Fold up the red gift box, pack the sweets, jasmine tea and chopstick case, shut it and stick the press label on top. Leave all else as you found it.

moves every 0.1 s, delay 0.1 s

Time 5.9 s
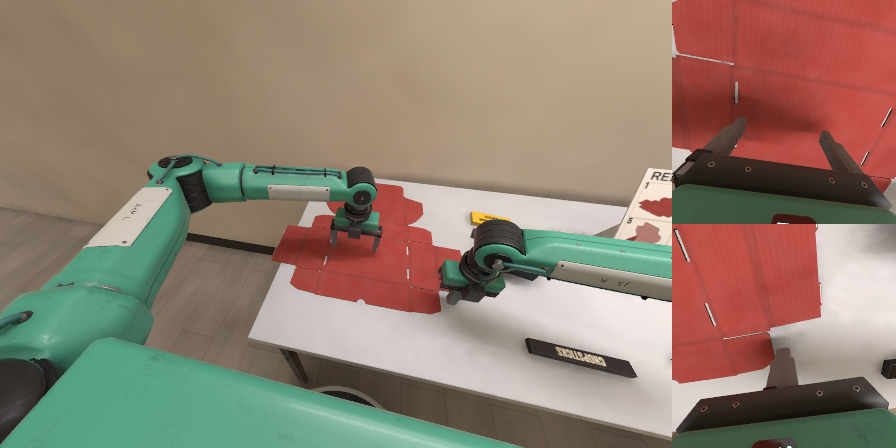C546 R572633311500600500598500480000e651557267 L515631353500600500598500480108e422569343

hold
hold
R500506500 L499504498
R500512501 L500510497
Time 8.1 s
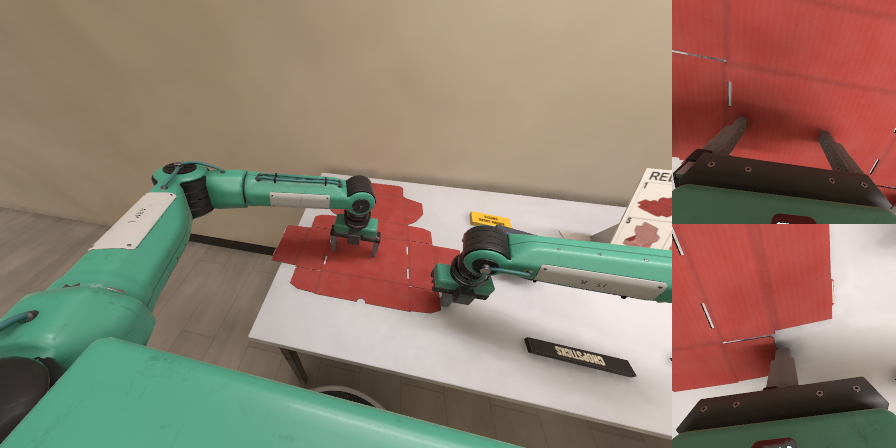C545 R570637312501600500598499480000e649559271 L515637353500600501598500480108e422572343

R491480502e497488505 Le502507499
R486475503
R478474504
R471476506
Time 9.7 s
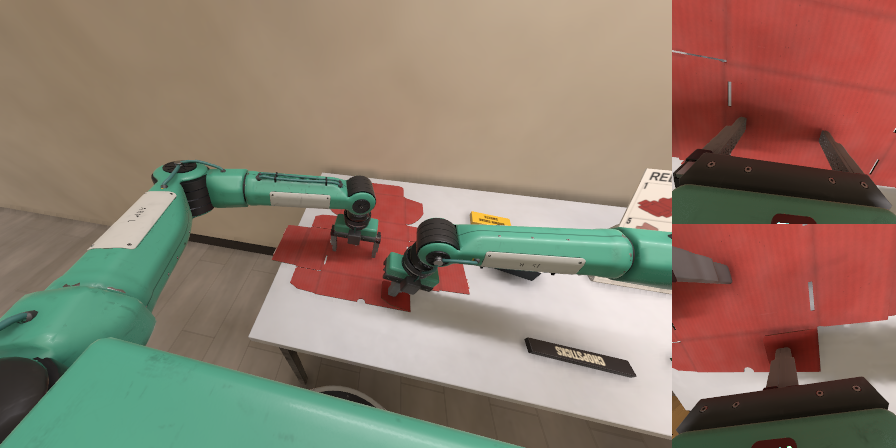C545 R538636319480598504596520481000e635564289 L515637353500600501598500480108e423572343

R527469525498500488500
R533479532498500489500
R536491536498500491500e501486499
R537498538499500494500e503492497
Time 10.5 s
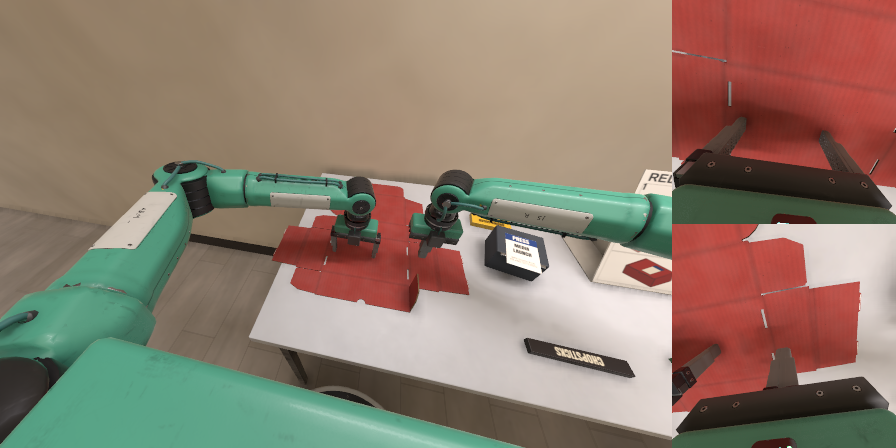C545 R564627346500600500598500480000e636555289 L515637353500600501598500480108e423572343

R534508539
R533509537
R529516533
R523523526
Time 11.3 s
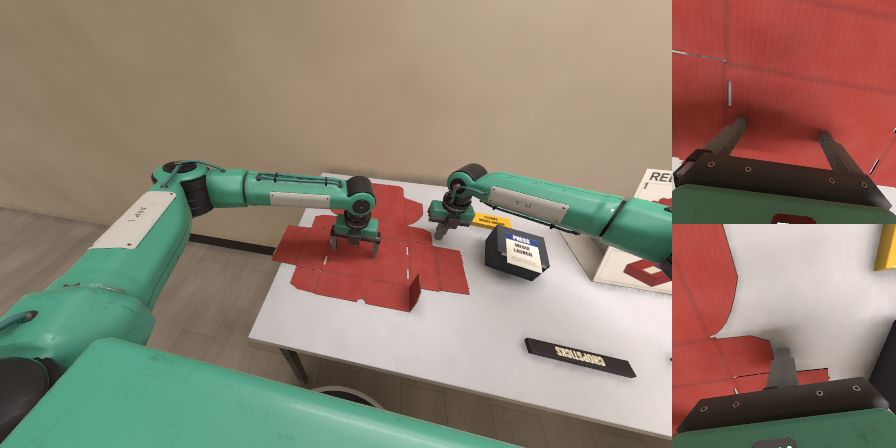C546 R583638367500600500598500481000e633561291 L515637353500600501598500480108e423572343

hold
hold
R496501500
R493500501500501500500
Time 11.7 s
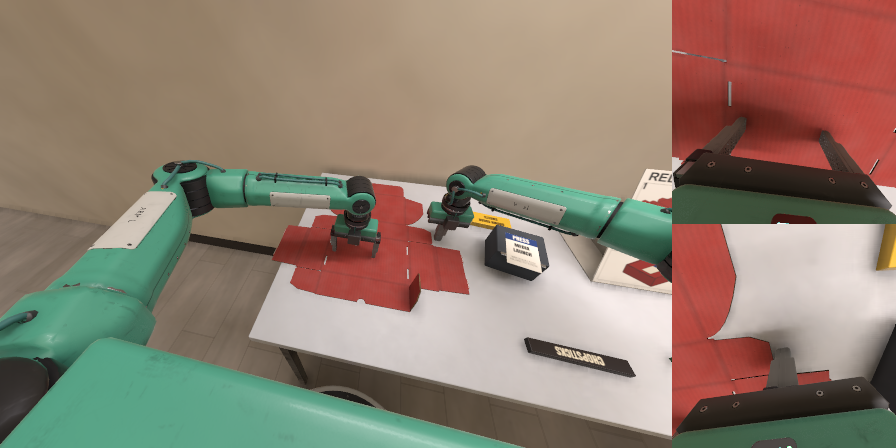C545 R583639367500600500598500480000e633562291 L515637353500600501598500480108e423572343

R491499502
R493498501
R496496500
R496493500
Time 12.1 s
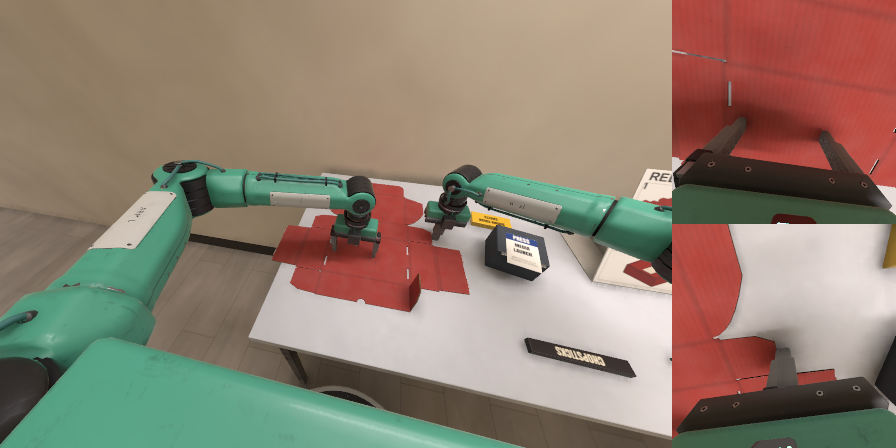C545 R581638367501600500598499480000e632562292 L515637353500600501598500480108e423572343

R496489500
R494485501
R491480501
R486475502e494486505
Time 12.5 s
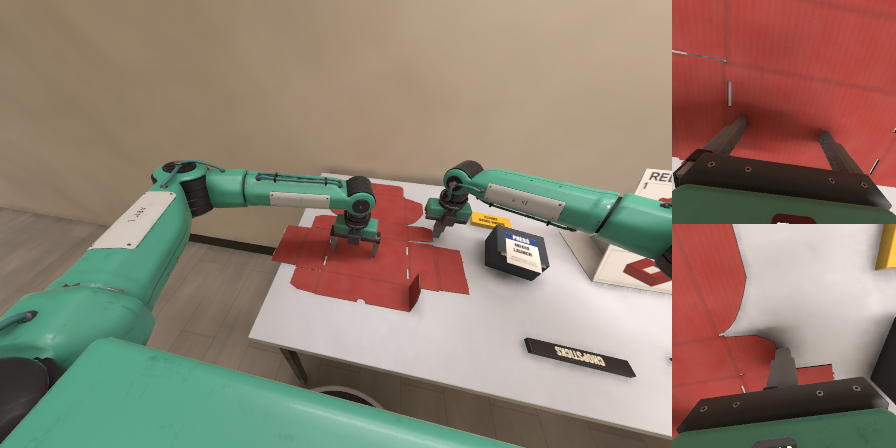C545 R581634367501600500598499479000e632559292 L515637353500600501598500480108e423572343

R478474504
R471476505
R464485507
R460495508
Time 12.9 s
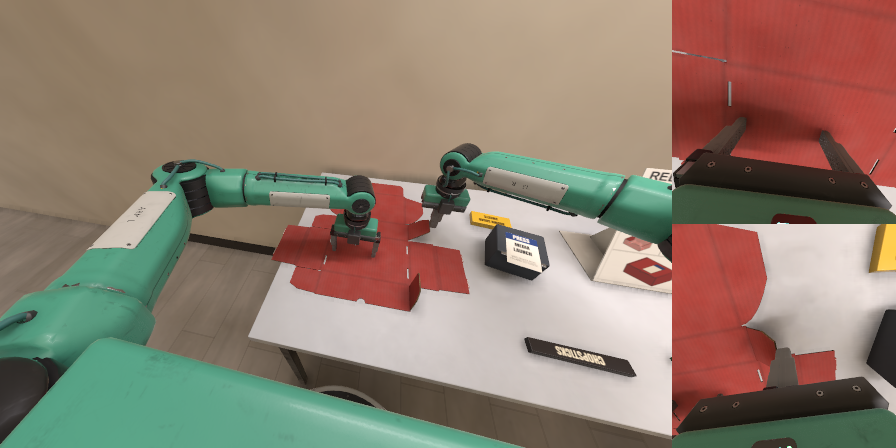C545 R573622369501600500598499479000e627553297 L515637353500600501598500480108e423572343

R461505508501500504500
R465508507502500508500
R470514505502500511500
R473519505502500512500
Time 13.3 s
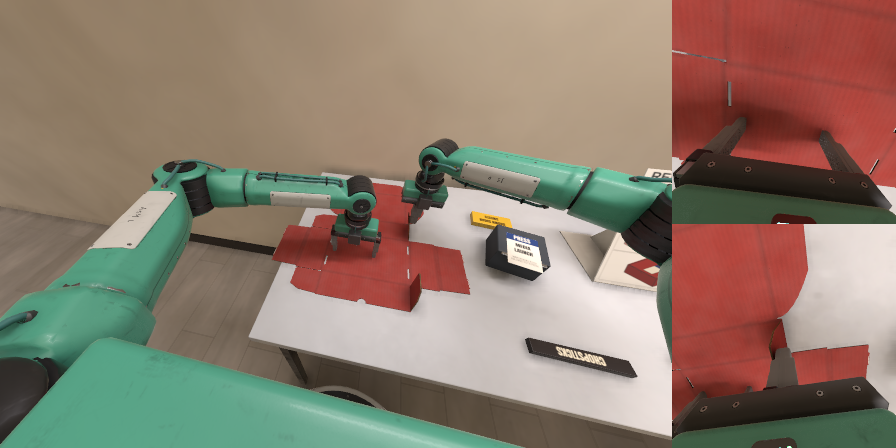C546 R559624372495600501598505479000e622556301 L515637353500600501598500480108e423571343

R479523504502500510500
R485524503502500508500
R491521502
R496512500
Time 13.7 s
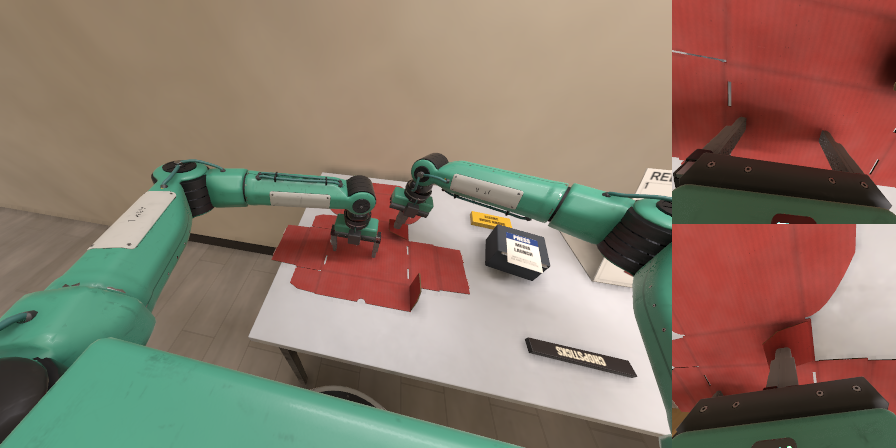C546 R550634374480598504596520480000e620566302 L515637353500600501598500480108e423571343

R503490491499500495500
R509471479498500490500
R515468467498500488500e512469492 Le501507499
R520479460498500489500e516474488
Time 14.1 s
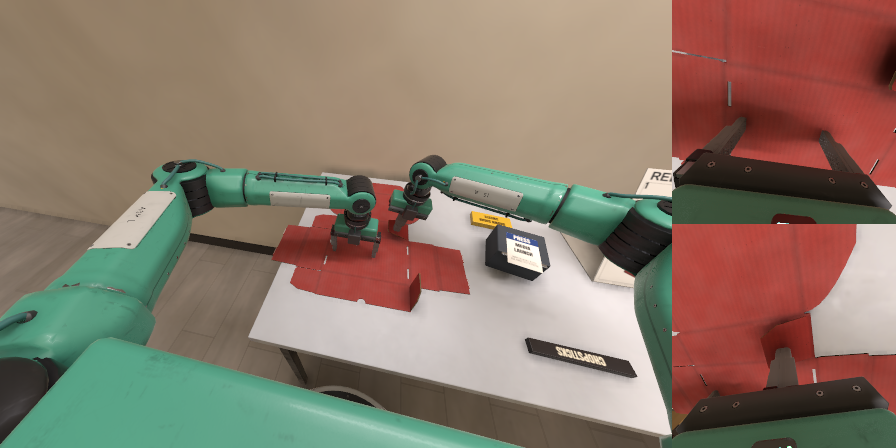C546 R551628368489599503597511480000e623558300 L515637353500600501598500480108e423571343

R527491459498500491500
R534499463498500494500
R540504469
R544506474
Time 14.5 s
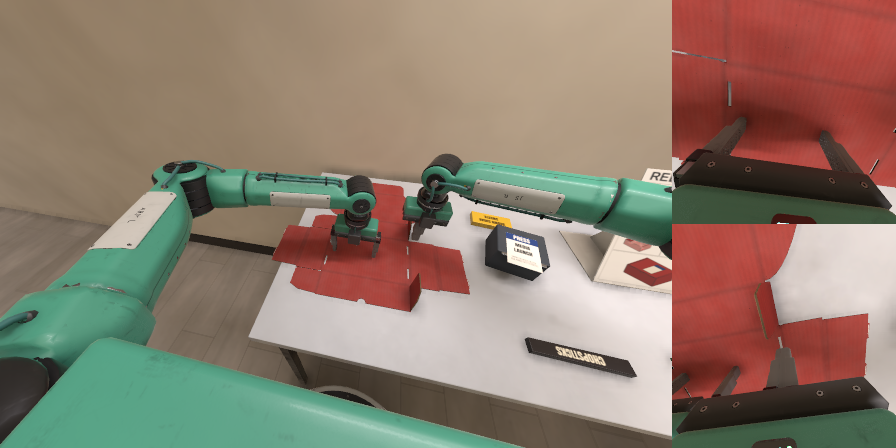C545 R561625354499600501598501480000e631553293 L515637353500600501598500480108e423572343

R545508477
R545508478
R545508477e525501465
R544509478
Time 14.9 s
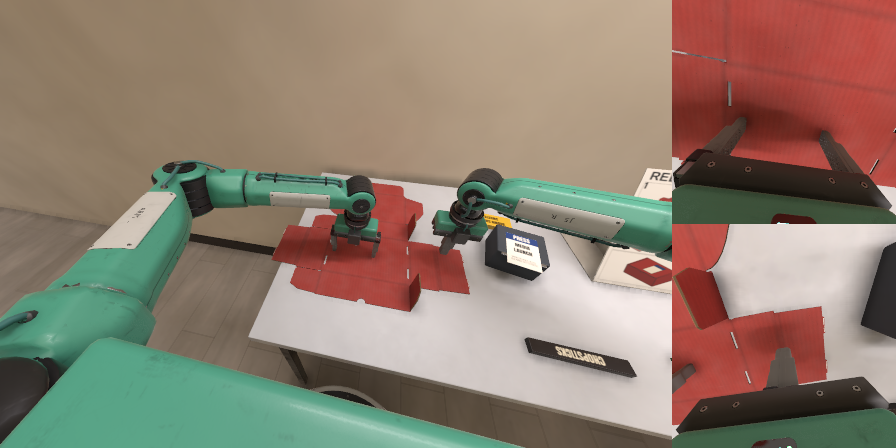C545 R579628344500600501598500480000e644555279 L515637353500600501598500480108e423572343

R538516481
R530523485
R517520492
R506512498
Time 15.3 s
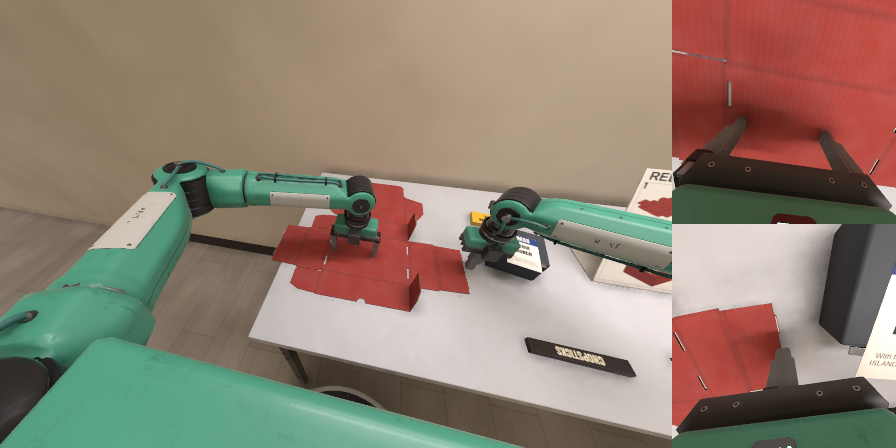C545 R595635336500600500598501480000e652557266 L515637353500600501598500480108e423572343

R499507500
R499505500
R499503500
hold
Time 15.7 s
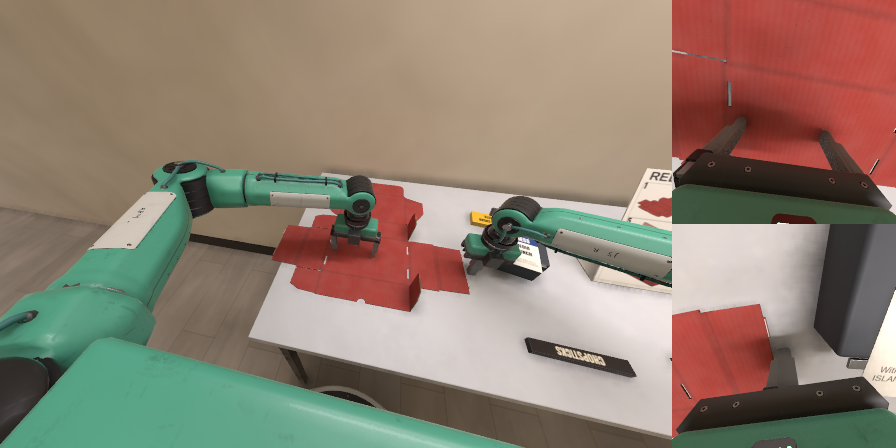C545 R597638335500600500598500480000e653559265 L515637353500600501598500480108e423572343

hold
R496501500 L499512499
R493500500 L499513499
R492499501
R494498501
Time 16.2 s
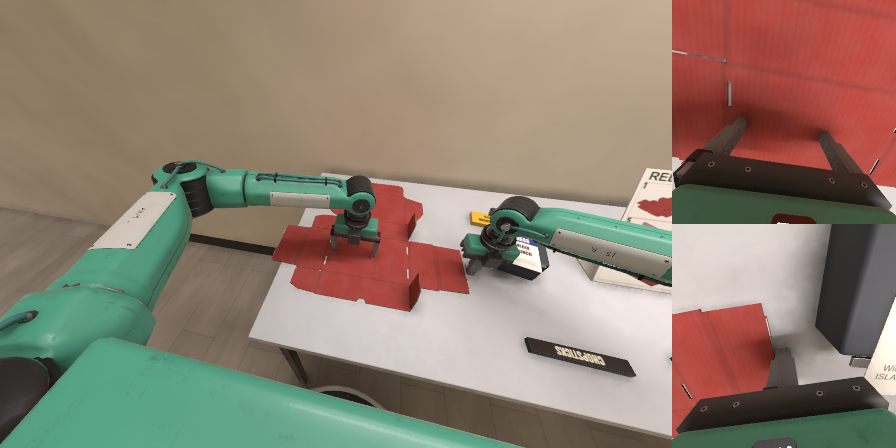C545 R596638335500600500598500480000e652559266 L515637354500600501598500480108e423572343

R497496501
R497493501
R496489501
R495485501500499501500
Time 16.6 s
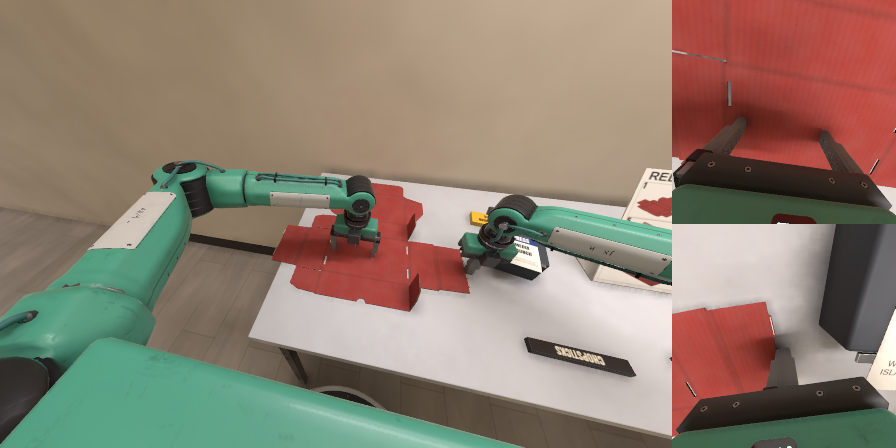C545 R595637336500600500598500480000e652558266 L515637354500600501598500480108e422572343

R491480502501499505500
R486476503502500510500
R480477504503500515500
R475480505504500518500e506500488
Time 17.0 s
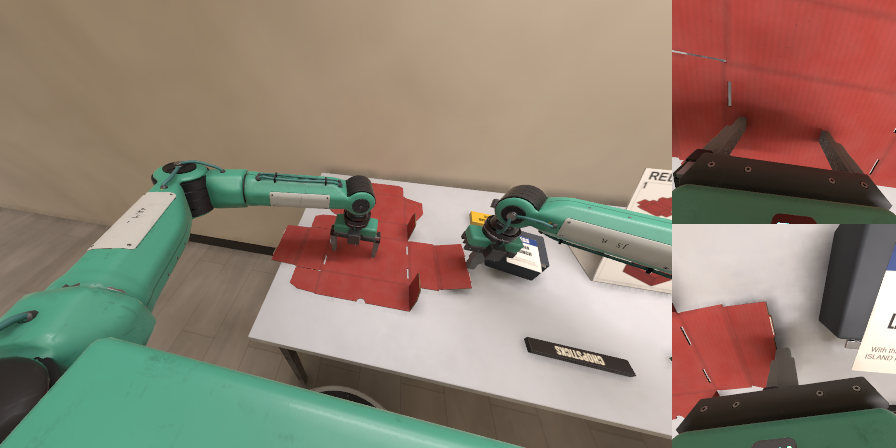C545 R592629336492600501598508480000e653557263 L515637354500600501598500480108e422572343

R474486506504500519500
R475494506504500518500
R482506504503500512500
R489511502
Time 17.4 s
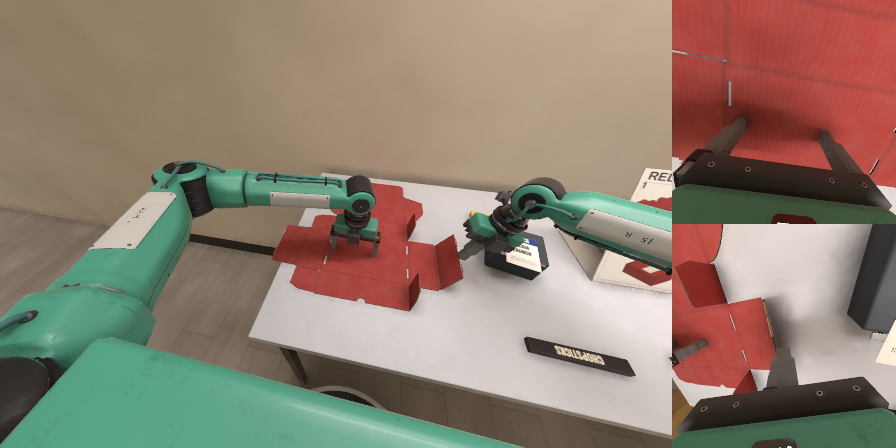C545 R584623338470595506593530481000e655558261 L515637354500600501598500480108e423572344

R489499502500500500500
R485485503499500498500
R479475504
R473474505500500498500
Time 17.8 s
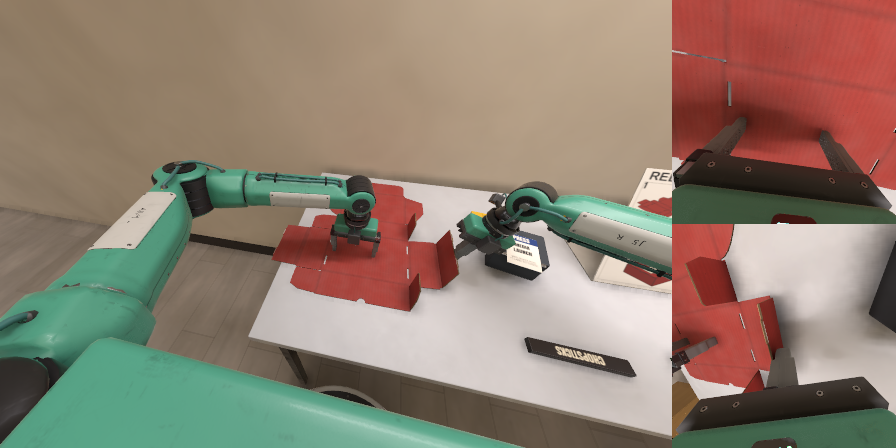C545 R579623339468594507592533481000e654559263 L515637354500600501598500480108e423572343

R468476506500500500500e489488521
R463481507501500503500e487490522
R460488508501500505500
R460495508501499505500
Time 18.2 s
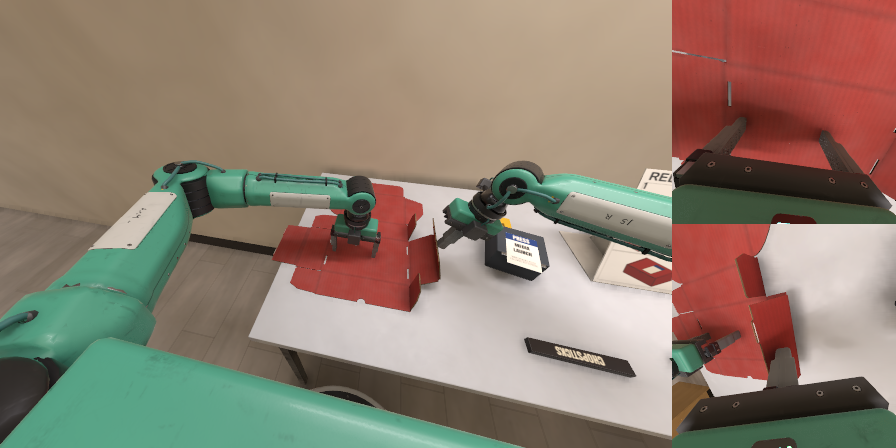C545 R567613341467594507592533481000e649554271 L515637353500600501598500480108e423572343

R462501508501499505500
R466507507501500505500
R472509506
R479509504
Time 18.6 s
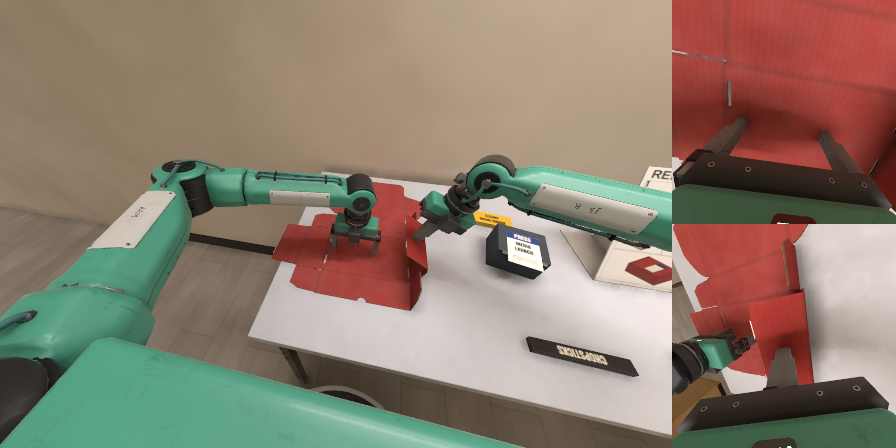C545 R550613345460591509590540482000e642555281 L515636353500600501598500480108e423571343

R488506502
hold
hold
hold
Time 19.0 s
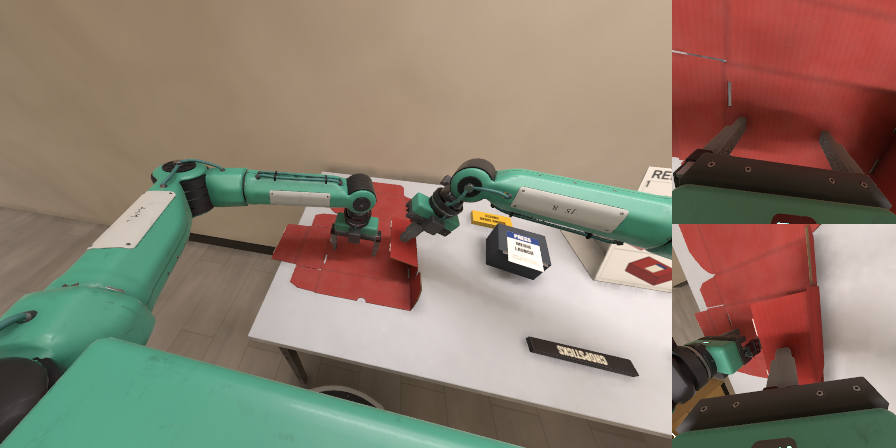C545 R546614345460591509589541482000e641556283 L515636353500600501598500480108e423571343

R500503500
R502502500
R514495497499500498500
R527486494499500495500
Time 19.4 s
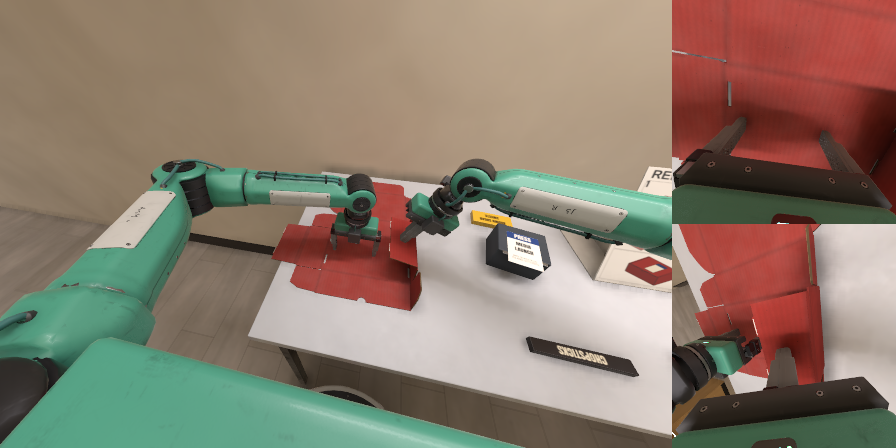C545 R546614345460591509590541482000e641556283 L515636353500600501598500480108e423571343

R531478494498500491500
R527473495497500488500
R515472497497500486500
R503477500497500485513 L499512499
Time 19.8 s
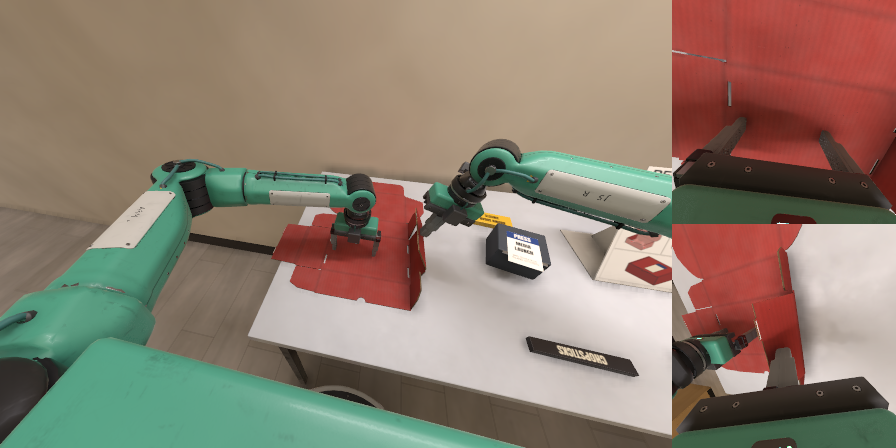C545 R558603343475597505595526481000e642547280 L515636353500600501598500480108e423571343

R488497503497500484500e473479528 L499502499
R477519505497500485537e466488535 L498491500499500500476
R474535505497500489500 L487482502
R476539504498500493530 L476477504500500500464
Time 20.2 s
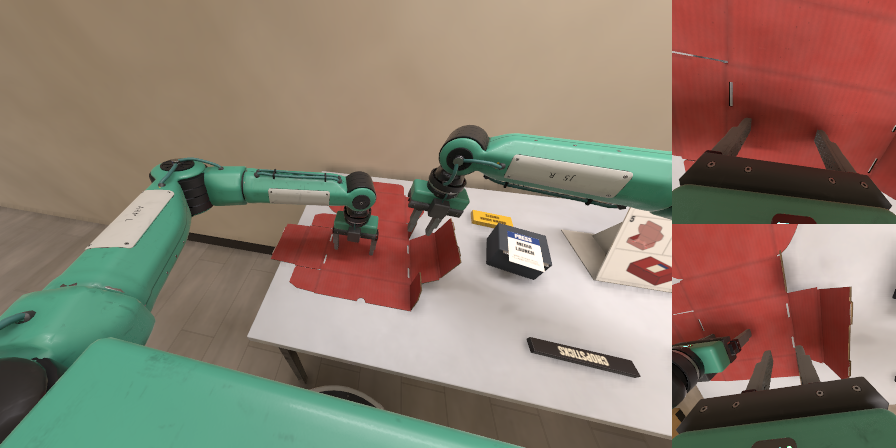C546 R551608344494600501598506480037e630542291 L513632353500600500598500480084e421569342

R478539504500500495500 L468479508
R480536506500500497534 L467483515501500500478
R480529506500500498500 L467492525
R481525505500500499526 L468499533500500500485e479498493
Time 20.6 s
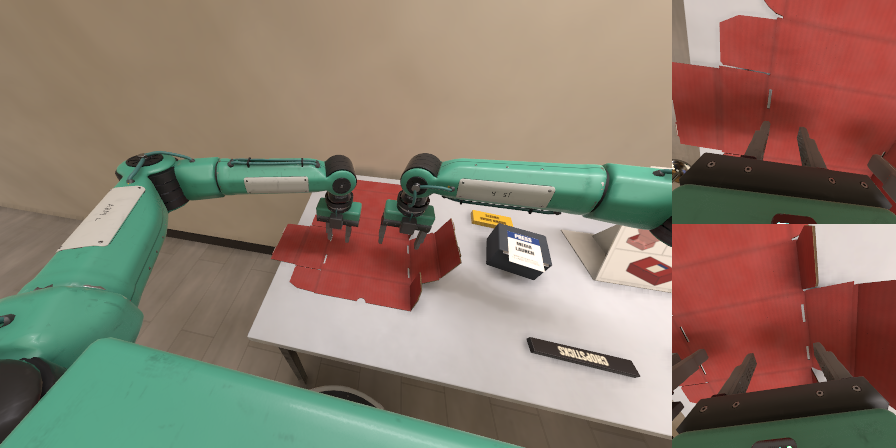C546 R542623347500600500598500480092e621549300 L500626360500600501598500480041e409566339

R483526503 L469504537e483498494
R486529502 L470504539500500500484
R492523501 L470505539
R497513500 L471506538500500500491
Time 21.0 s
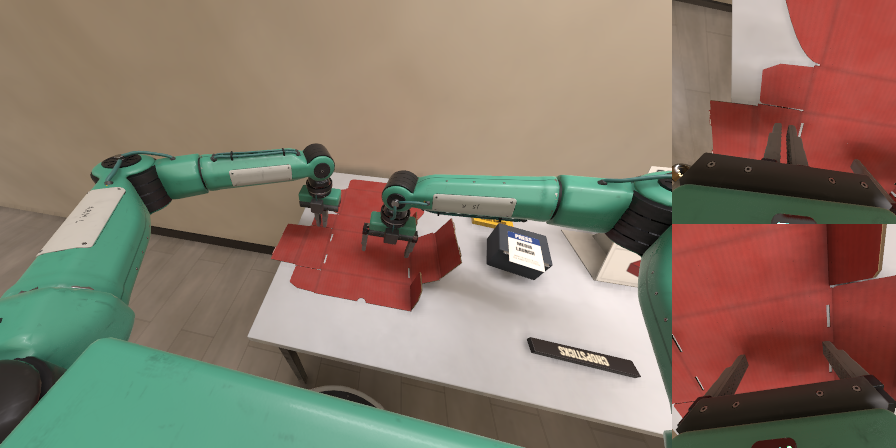C546 R536633348500600500598500480110e616554304 L489627374500600500598500480009e403565337

R500507499 L475514533
R500506498 L481521526
R500506499 L489519514
R500506499 L496512505
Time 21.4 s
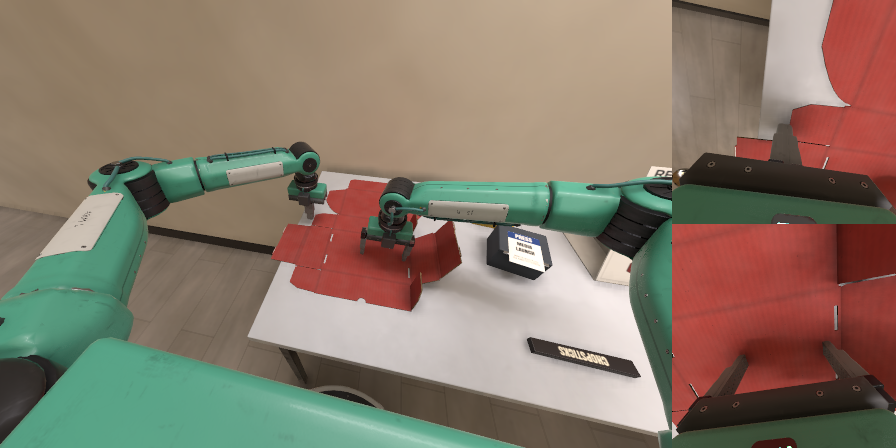C546 R536636348500600500598500480110e615556305 L479634387500600499598499480000e401568336

R500508499 L500507500
R501510499 L501506499
Re500504500
hold
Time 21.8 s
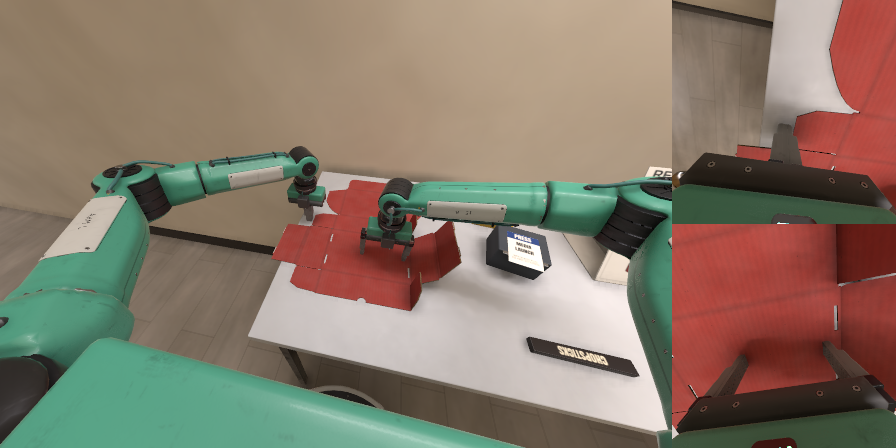C545 R536636349501600501598499480110e615556306 L479636388500600500598500480000e401570337

hold
hold
L503502500
L506500500
L508500500500500500500
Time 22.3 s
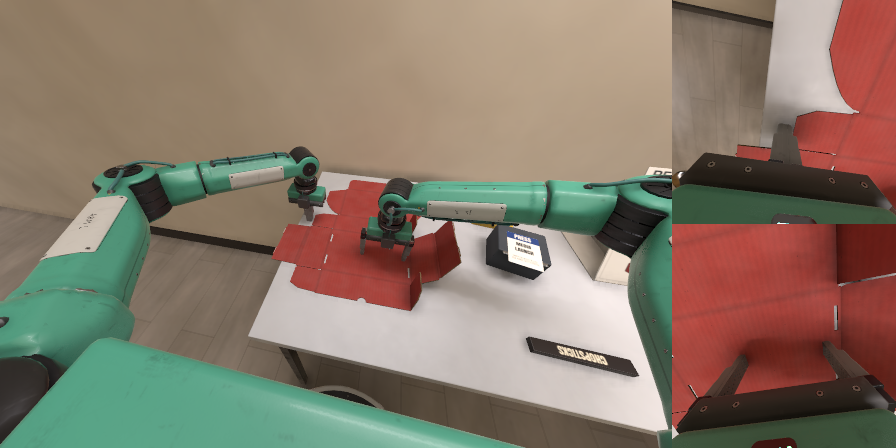C545 R537636349501600500598499480110e615556306 L479636388500600500598500480000e402570337

R500511499 L507499499
L505496499
L505493499
L505489499e501493501
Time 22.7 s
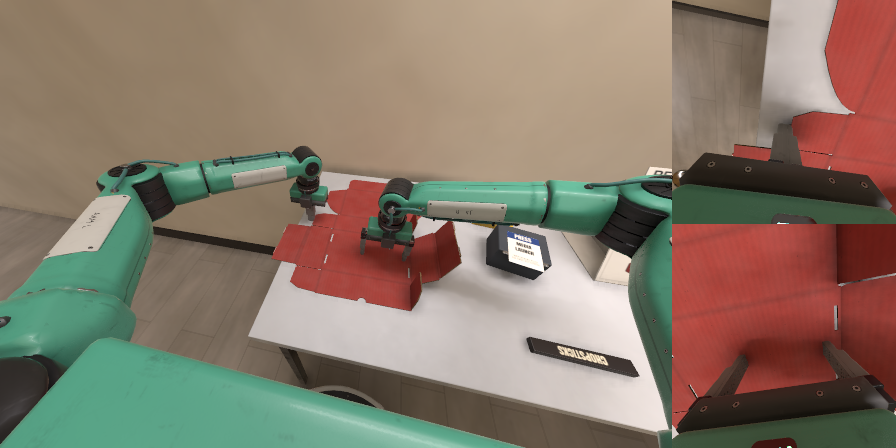C546 R537636349501600500598499480110e615556306 L480635388499600500598501480000e403570337

L506485498
L510479497
L515475496
L523474495
